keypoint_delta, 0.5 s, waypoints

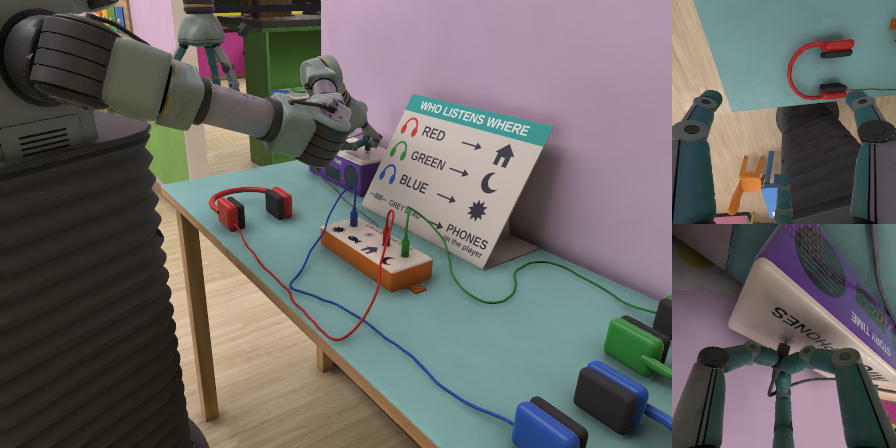R 75 349 1276, 45 75 49, -70 -4 71, 9, tips 0 -16 133, 6 3 127, -12 6 132. L -272 198 1152, 0 100 0, 84 0 -55, 142, tips 0 82 147, 71 -41 147, -71 -41 147. Camera 1196, 0 40 92, 100 0 0

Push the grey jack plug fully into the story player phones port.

R503498501486508500497510488t500511493i494497498m513493492 L500500500
